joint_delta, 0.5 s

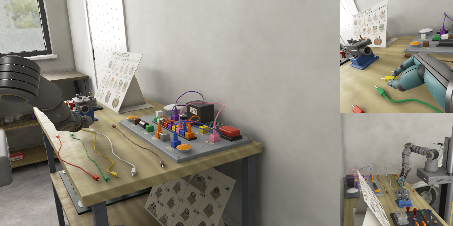R joints 57 77 60 129 -29 -14 6, 422 219 37, -12 84 -53, 99 15 0, 1, tips 13 29 104, 13 47 106, 5 37 54. Torso joints 579. Base. Camera 197 -945 378, 45 85 -26, 87 -48 -6

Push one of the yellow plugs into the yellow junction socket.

R478145591464630645543499t500506498i501494497m500501501 B500500500
